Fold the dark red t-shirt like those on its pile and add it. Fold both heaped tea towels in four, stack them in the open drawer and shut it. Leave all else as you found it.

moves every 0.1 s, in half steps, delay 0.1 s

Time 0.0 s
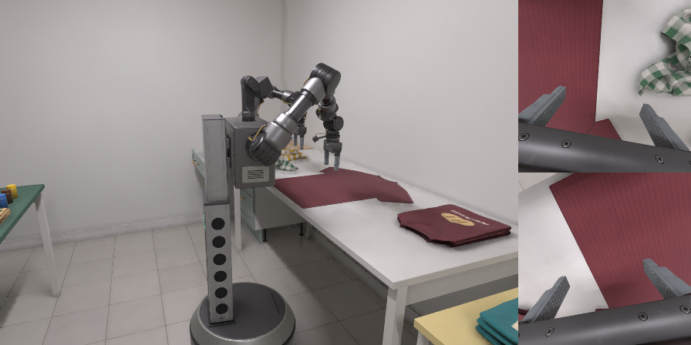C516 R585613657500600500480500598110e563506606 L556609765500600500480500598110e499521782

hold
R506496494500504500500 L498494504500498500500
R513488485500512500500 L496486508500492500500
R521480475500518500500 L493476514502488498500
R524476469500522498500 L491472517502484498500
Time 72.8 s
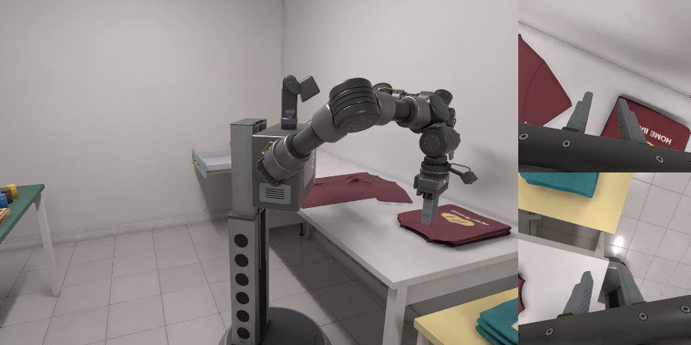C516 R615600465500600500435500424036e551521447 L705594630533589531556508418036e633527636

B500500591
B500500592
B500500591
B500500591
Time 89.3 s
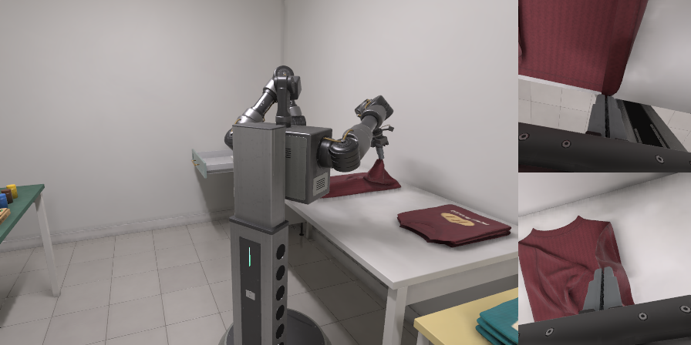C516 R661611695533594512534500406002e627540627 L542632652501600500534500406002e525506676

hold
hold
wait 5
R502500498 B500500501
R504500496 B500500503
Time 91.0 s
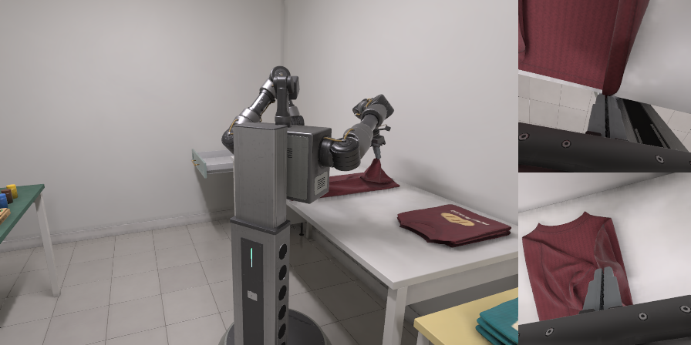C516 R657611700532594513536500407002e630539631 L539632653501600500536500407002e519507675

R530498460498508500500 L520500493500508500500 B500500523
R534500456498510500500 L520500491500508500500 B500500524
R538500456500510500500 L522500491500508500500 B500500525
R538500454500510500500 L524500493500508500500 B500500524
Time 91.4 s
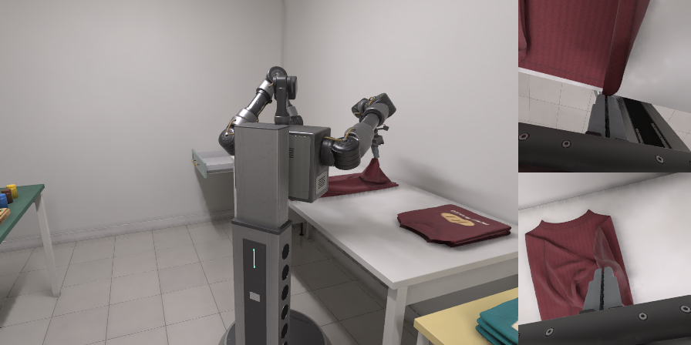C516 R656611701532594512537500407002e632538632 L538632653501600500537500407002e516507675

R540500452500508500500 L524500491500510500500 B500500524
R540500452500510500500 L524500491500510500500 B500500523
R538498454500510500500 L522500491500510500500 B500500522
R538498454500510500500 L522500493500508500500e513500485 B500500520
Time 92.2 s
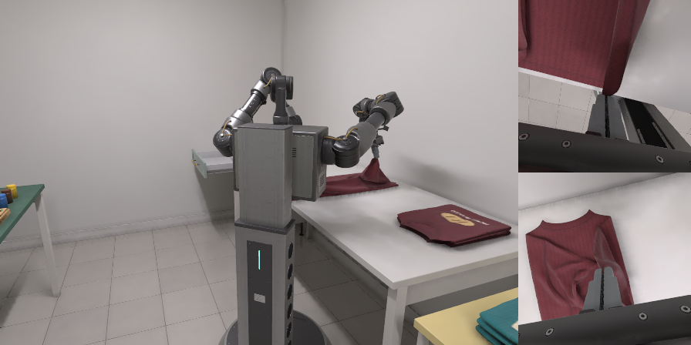C516 R656611701532594513537500407002e642535633 L539632654502600501537500407002e509509670

R522500471498506500500 L514500495500506500500 B500500508
R521500477500506500500 L512500497 B500500505
R517500481 L510500495500504500500
R513500483500502500500 L506500496
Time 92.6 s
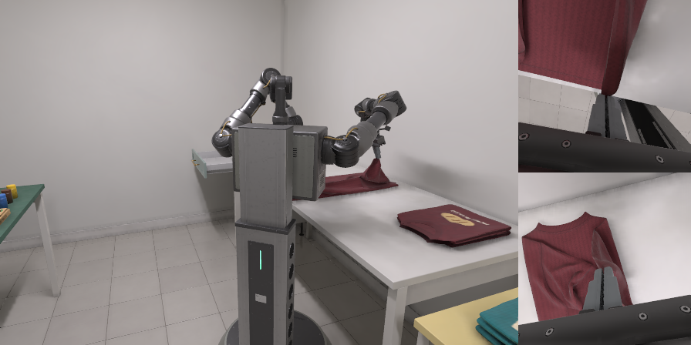C516 R658611698532594512535500406002e644535631 L540632653502600501536500407002e509509669

R509498487500502500500 L506500498500502500500
R506498492
hold
R498500500
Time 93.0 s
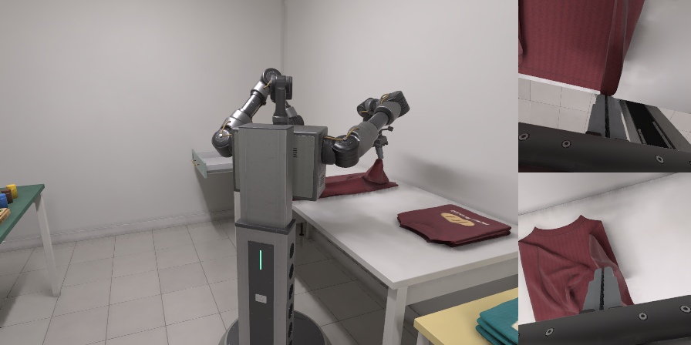C516 R660611696532594512534500406002e646535629 L541632653502600500534500406002e510509669

hold
hold
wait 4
R493502516502502500500e485494513 L496500508500494500500
R488504533504504498500e469492528 L495500516500486502500e487510525
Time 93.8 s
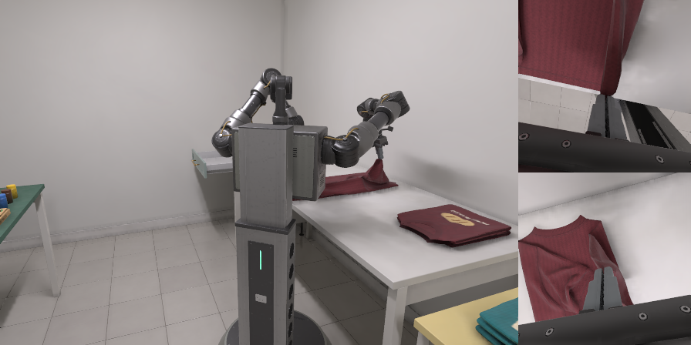C516 R660612697532594512534500406002e645535630 L541632653502600501535500406002e509509669

R482508547504506498500e464500538 L491502522498482502500e480520543
R481512553506506498500 L489504527498480502500e477524551
R481516553508506498500 L489504527500478500500e478526547
R483520553508504498500 L491506526500476502500
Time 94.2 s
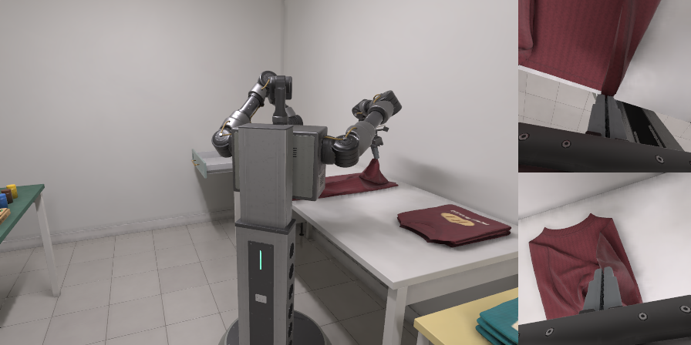C516 R656614707534593514530503405002e638536638 L539633658500600500548500412002e505514678

R483522551508504498500 L491506526500476502500
R481526553508506498500 L489508527500476500500
R479532555510506497500 L487512529500474500500
R479540555510506497500 L487516529500474500500
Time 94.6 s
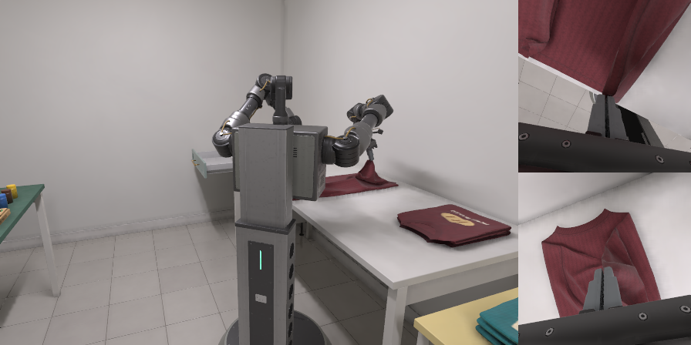C516 R653618716536592517527507404002e633540644 L538634663500600500560500420002e503516682

R481548551512504497500 L489518529502476500500
R483552549512504499500 L489520527502476500500
R484552545512504499500 L489522523500476500500
R484552543512504499500 L489524523500476500500
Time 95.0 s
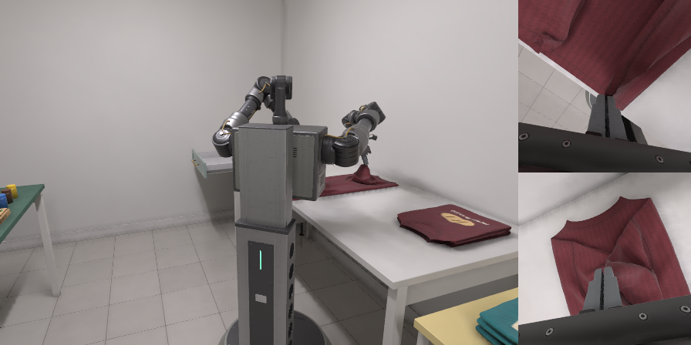C516 R649629727537590523524515404002e627551653 L535639669500600500574500433002e500520688

R486552539512504497500 L491526520500478500500
R488552535512504499500 L491528520500480500500e493532526
R489548529510506499500 L493530516500480500500e490542535
R491546524510504501500 L493532514500482500500
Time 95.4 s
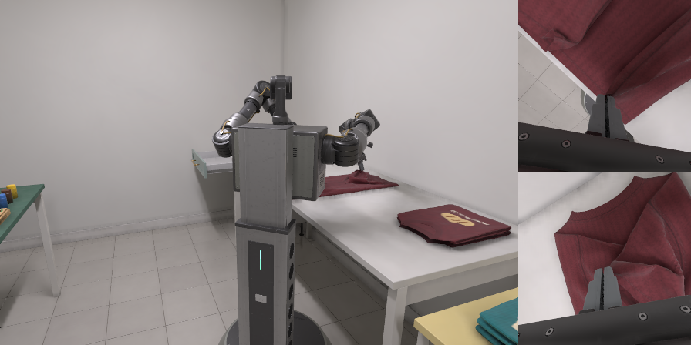C516 R647639734539588528521521405002e623560657 L534644673500600500583500444002e499526693

R491544522508504502500 L495536512500484500500
R495540516506502502500 L495536512500486500500e499542524
R496524508504502502500 L498526506500490500500e497534520
hold
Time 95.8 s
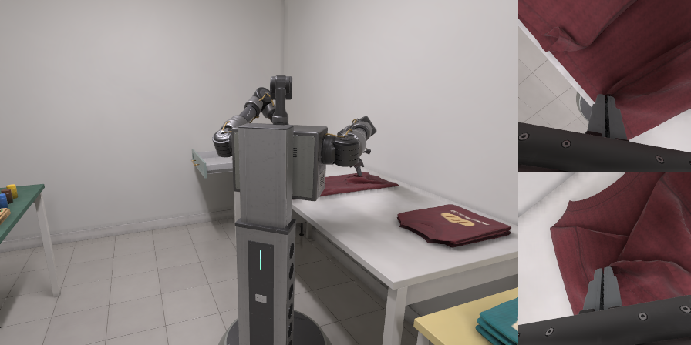C516 R646646738539587531519525405002e621565658 L533650675500600500588500452002e499532697

R498500500
hold
hold
hold
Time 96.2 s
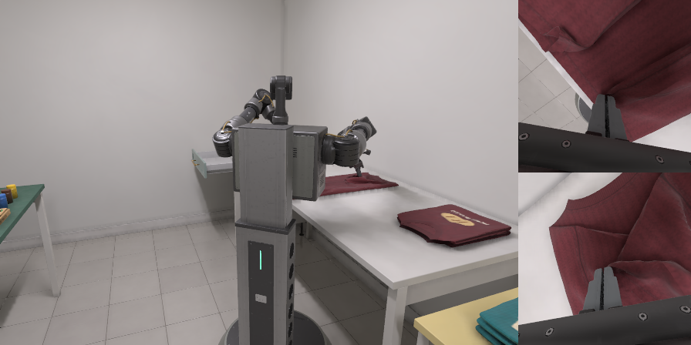C516 R645647738538587531519526405002e621566658 L533651675500600500588500453002e499534698

hold
hold
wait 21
R500502502 L494502502500496500500
R498504504 L490506505500492500500
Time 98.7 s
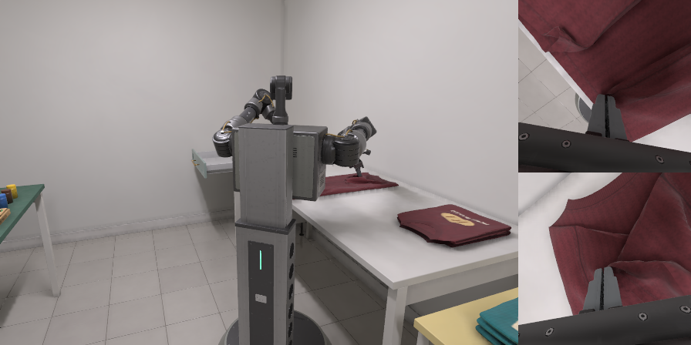C516 R646647738538587531519526405002e621566658 L533651675500600500588500453002e499534698

R498508504e498516502 L486506505500492500500e487512513
R498508504500500500512e500518502 L486506507500494500512e483514515
R498506508 L486504507e483510513
R497500512500500500528 L486502507500498500523e486506509
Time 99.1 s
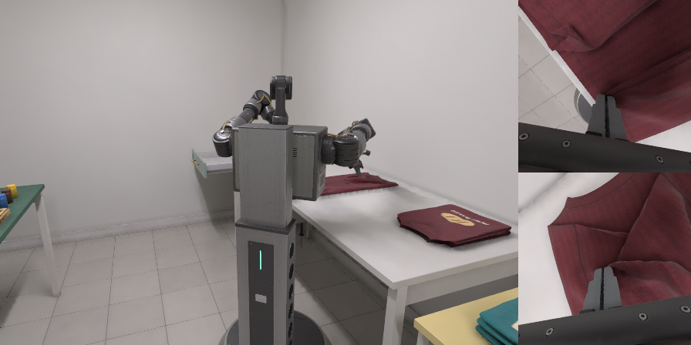C516 R645648739538587531519526405006e620569659 L530652676500600500590500457014e496537701

R497496516502500500500 L484498505e481504511
R497494518504498500507 L484496505500500500506e479506511
R499490516506498502500 L486494507e480502509
R499486512 L488490507e482496505
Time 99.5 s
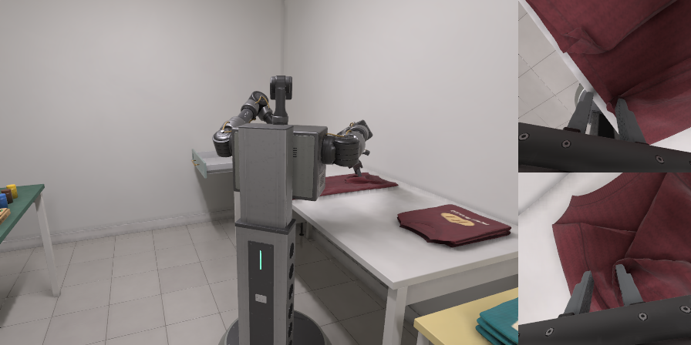C516 R645648742538587533519527406034e618570660 L527652677500600500591500457034e492537703

R500488506 L492492502
hold
hold
hold
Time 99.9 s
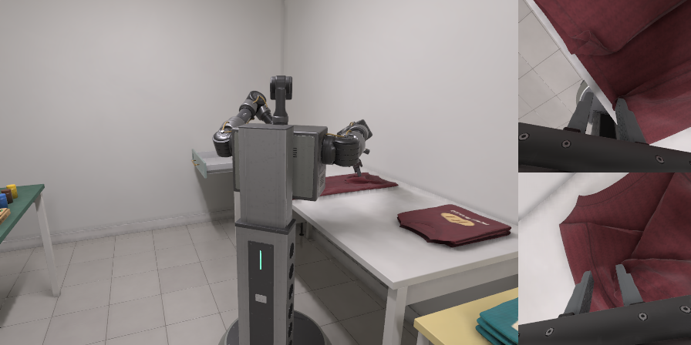C516 R645646743537586534519529406034e617570660 L526651678500600500590500457034e490537703

R498474498 L496474504500496500500
R496446494496502498500 L490448507500490500503
R494424492496502498500 L486432505502484500500
R487424489494502498500 L486434499500480500500
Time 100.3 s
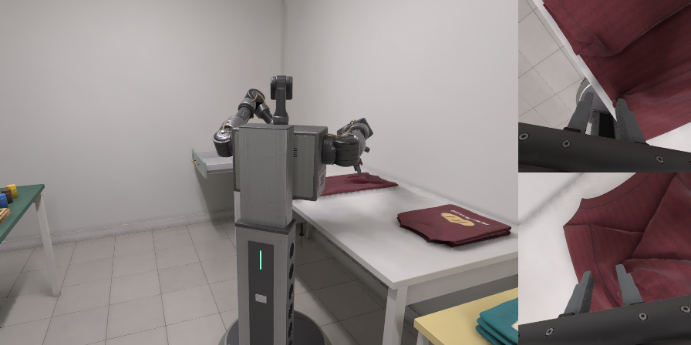C516 R644640743538587533519527406034e616564660 L525644679500600500592500461037e485530701

R491422486494500498500 L486434497500476500500e465442476
R491422484492498496500 L488436495500474500500e465444474
R493418480490496497500 L486436493500470500500e462446472
R491418476490494495500 L483438491500468500500
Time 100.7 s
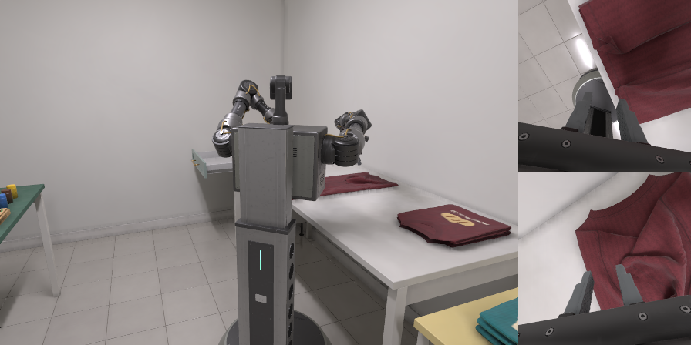C516 R643626740539587530520524405034e615556660 L523633679500600500597500475037e480522698

R491418472488492495500 L482440491500464500500
R490422470488490495500 L481444489500462500500
R492428470488488497500 L483452489500462500500
R494434468488486495500 L483458487498460502500
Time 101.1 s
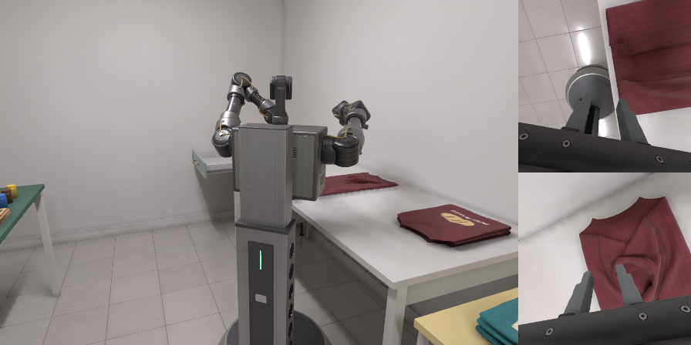C516 R641608735541588525526515405034e613543657 L519620677501600501600499502037e470511692

R494442468488486495500e495448480 L483466485498460502500
R494448468488486495500e493448478 L485474483500462500500
R494456470488486497500e493450478 L485482483500464500500
R495464472490486497500e497456478 L487488485500468500500
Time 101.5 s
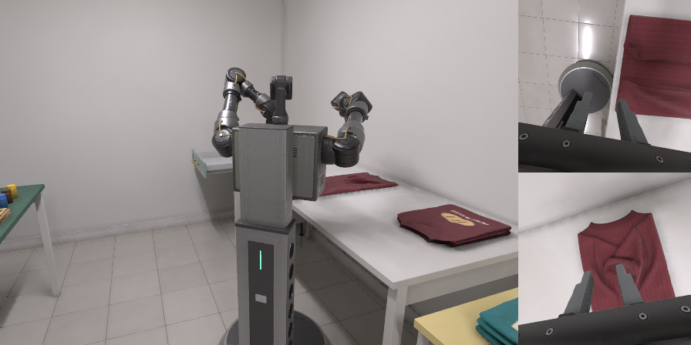C516 R639597729541589522536506407034e612533653 L515613673500600500596500529037e465507688

R499478482494492498500 L493494490500480500500
L498498496
hold
R500502502 L500500502
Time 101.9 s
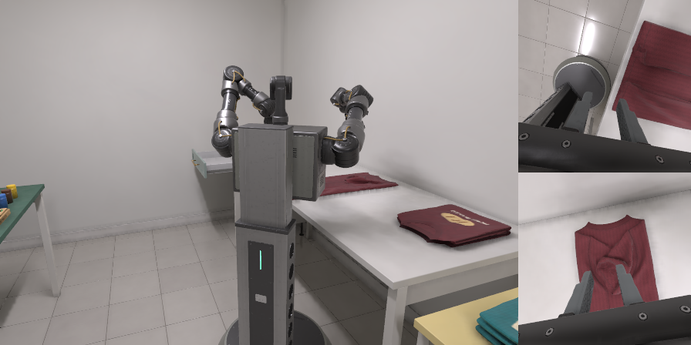C516 R639593725541589520541502409034e612530651 L514612672500600500592500540037e464506687

hold
hold
hold
hold
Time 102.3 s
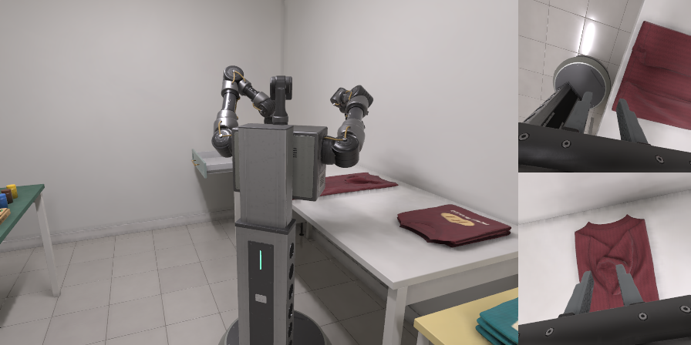C516 R639593726541589520541502409034e612530651 L514612672500600500592500540037e464506687

L498500500
hold
hold
hold
hold
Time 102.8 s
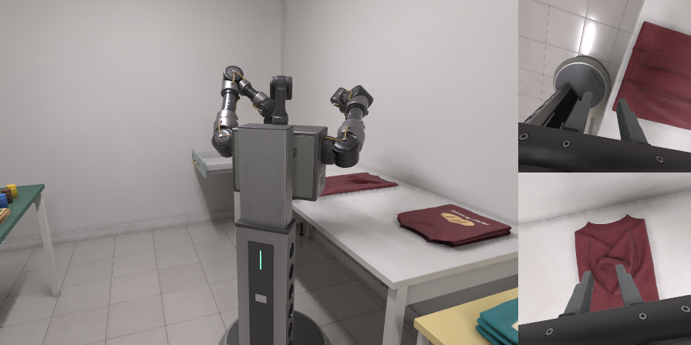C516 R639593726541589520541502409034e612530651 L514612672500600500592500540037e464506687

B500500502
B500500508
B500500518
B500500528
R494500502 B500500537
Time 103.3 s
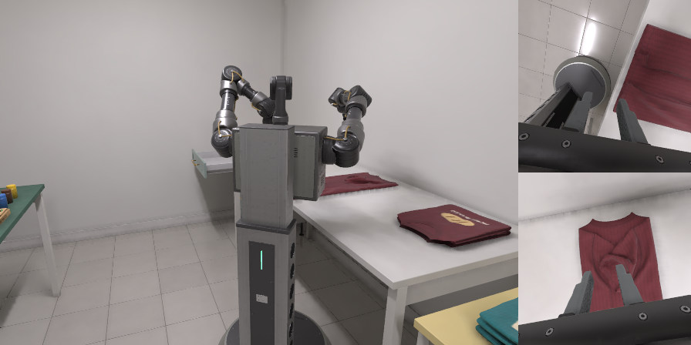C516 R635593729540589522543502410034e610530653 L511612672500600500590500543037e462506686

B500500546
L498500498 B500500554
R498498500 L498500498 B500500561
B500500567
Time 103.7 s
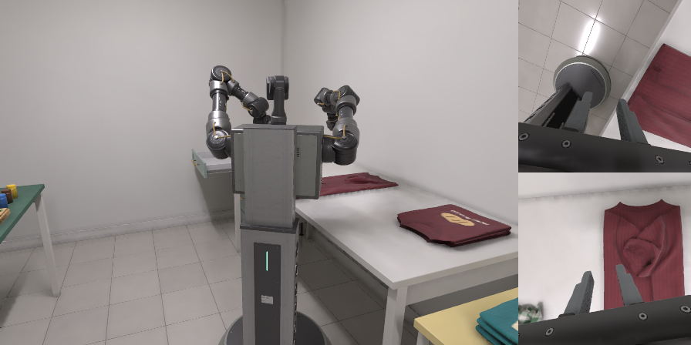C516 R609594747536589528557502418034e596530669 L496612670500600500582500557037e444506676

R496498500 B500500572
B500500578
B500500583
R498500500500498500500 B500500585
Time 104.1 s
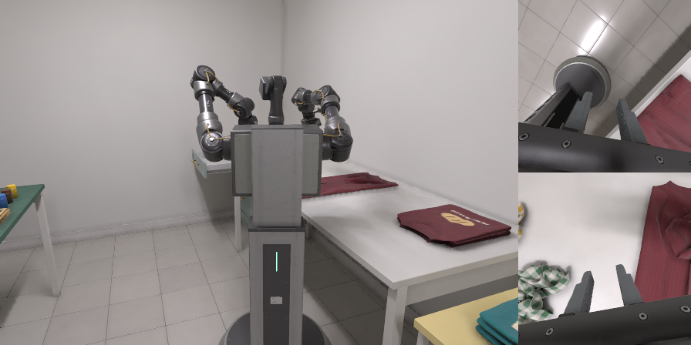C516 R576593762531589534572502430034e581530681 L480612666500600500570500571037e430506664

L498500498500498500500 B500500586
R500498498 B500500587
B500500585
B500500584
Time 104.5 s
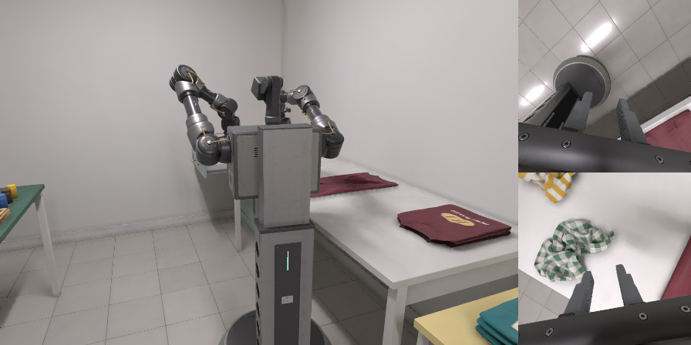C516 R523593772520589541588502453034e548530697 L458612653500600500547500588037e409506635

B500500581
B500500577
B500500573
R502500500 L502498500 B500500566
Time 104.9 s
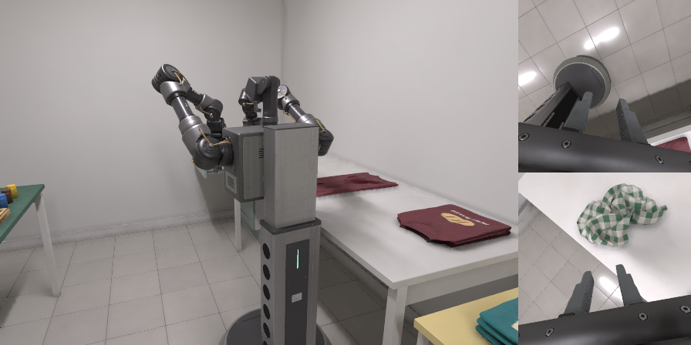C516 R480593770510589544597502474034e521530701 L443612639500600500527500596037e400506610

B500500559
B500500552
L502500502 B500500544
R504500502 B500500535
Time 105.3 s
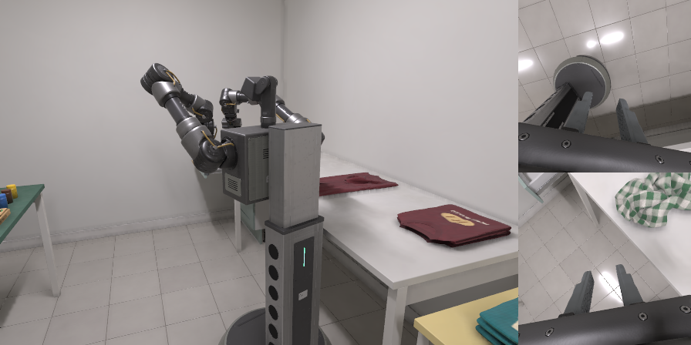C516 R451593762503589546599502490034e502530701 L435612627500600500511500599037e397506592

L502500502500502500500 B500500525
R504500502500502500500 B500500516
R504500502 B500500507
hold
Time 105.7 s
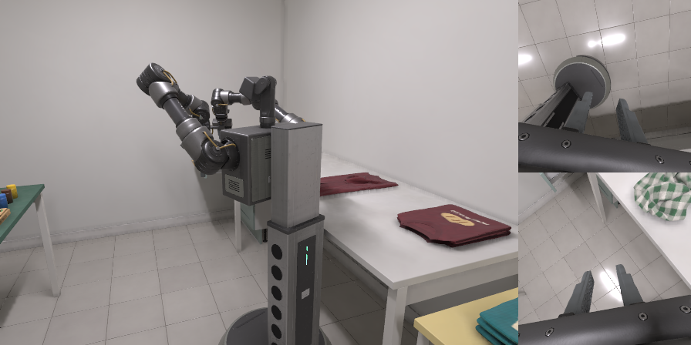C516 R442593759501589546600502494034e496530701 L433612623500600500507500600037e396506586

hold
hold
L500500500
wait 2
B502500500
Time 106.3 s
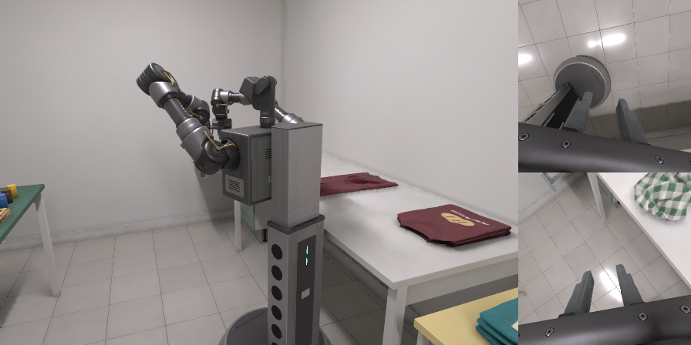C516 R442593759501589546600502494034e496530701 L433612623500600500507500600037e396506586

B509500500
B519500501
B530500501
B539500502
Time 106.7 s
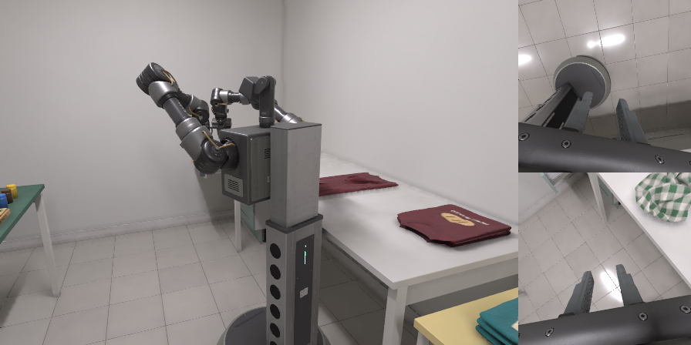C516 R441593761501589546600502494034e494530703 L431612625500600501507499600037e394506589

B548500502
B556500502
B561500502
B566500503
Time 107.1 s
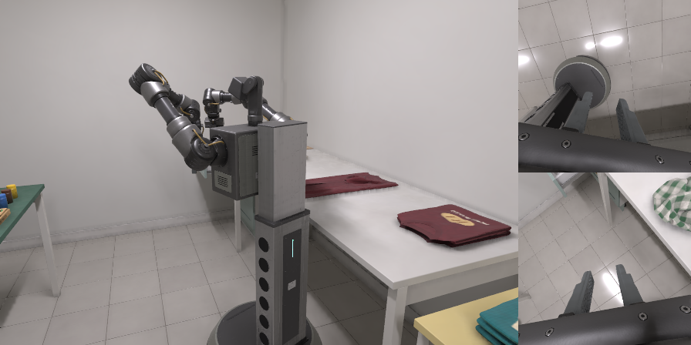C516 R425593778501589546600502495034e477530722 L416612642500600500506500600037e377506607

B570500503
B572500503
B572500503
B570500503
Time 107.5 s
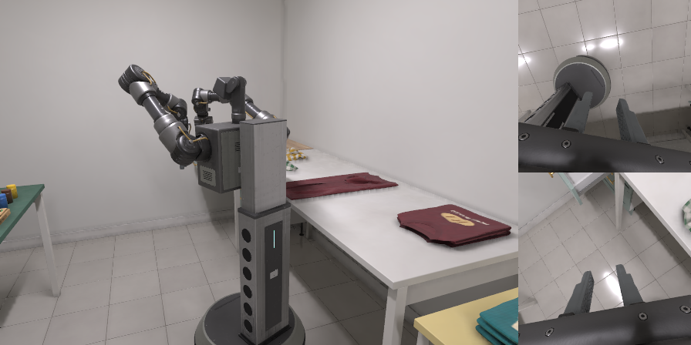C516 R407593797501589546600502495034e462530739 L399612661500600500506500600037e363506623

B568500503
B563500503
B557500502
B550500502
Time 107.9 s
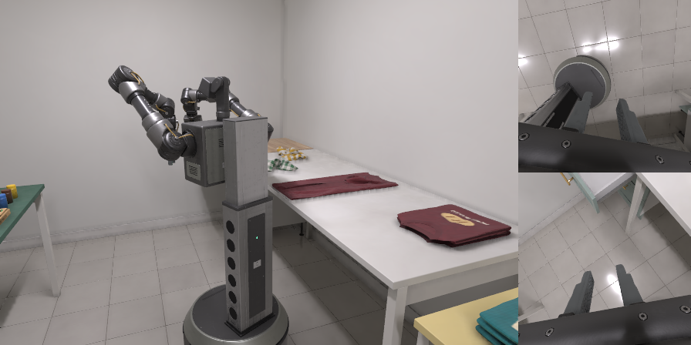C516 R385594819500589546600502496034e438530764 L378612684500600500505500600037e340506647

B541500502
B532500501
B522500501
B511500500
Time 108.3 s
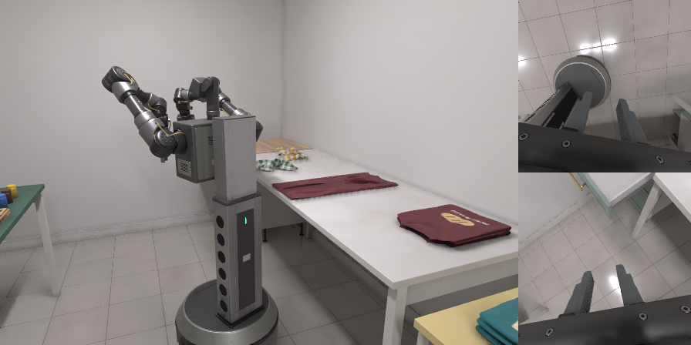C516 R373594831500589546600501496034e428530774 L367612695500600500505500600037e331506657

hold
hold
hold
hold
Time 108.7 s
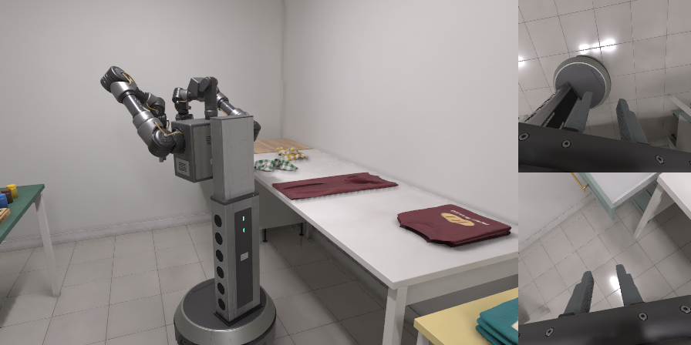C516 R372593832500589546600502497034e427530775 L366612696500600500504500600037e330506658

hold
hold
hold
hold
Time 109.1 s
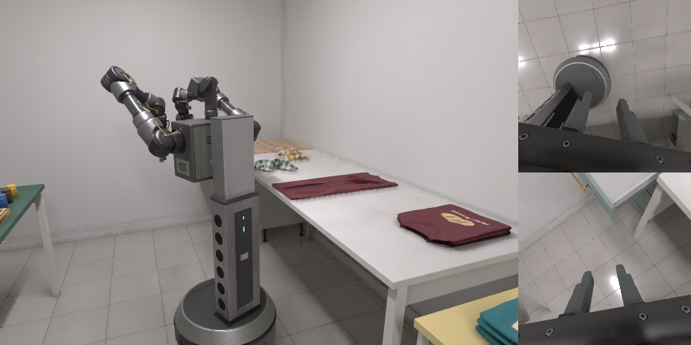C516 R372594832500589546600502496034e427530775 L366612696500600500505500600037e330506658

hold
hold
hold
B500500498
